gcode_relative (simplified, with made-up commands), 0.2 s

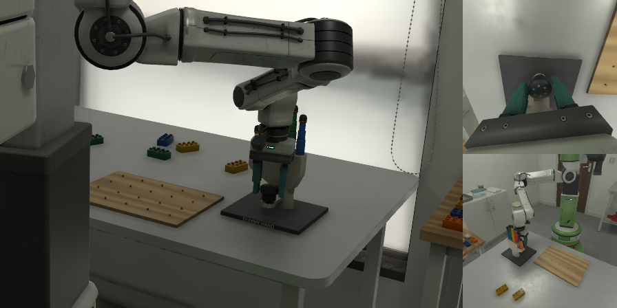R 757 -249 76, 0 0 -100, 11 99 0, 49. Base. Camera -857 -366 651, 95 12 -29, 15 -99 6

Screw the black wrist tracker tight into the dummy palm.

G91 G1 X0.5 Y-0.2 Z-0.5 A0.0 B-0.1 C24.8 S49.0
